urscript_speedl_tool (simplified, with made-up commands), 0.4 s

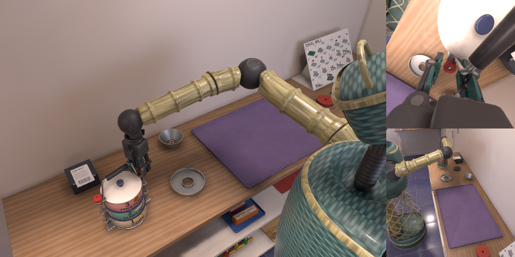R -231 881 812, 1 100 0, -88 1 47, 42. Base. Camera 1087, -2 65 76, 100 3 0

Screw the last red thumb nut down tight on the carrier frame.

speedl(in_tool([-0.001, 0.000, 0.000, 0.00, 0.00, 0.00]), a=5)
rq_move(253)
set_base([0.000, 0.000, 0.000])
